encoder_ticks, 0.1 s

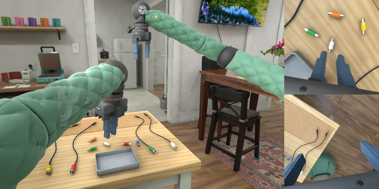R joints 112 49 -82 82 -79 115 -144, 816 -394 1147, 0 0 -100, 0 -100 0, 110. L joints 97 27 -86 103 90 -93 -111, 753 -30 904, 14 -2 -99, -13 -99 0, 20. Torso joints 446. Camera 386 431 1186, 45 -86 -25, -89 -46 -1
3317,2608,1117,2982,1152,3362,415,110,3154,2350,1075,3220,3071,990,786,20,446

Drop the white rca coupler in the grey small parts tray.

3317,2608,1117,2982,1152,3362,415,110,3154,2352,1075,3221,3071,990,786,20,446
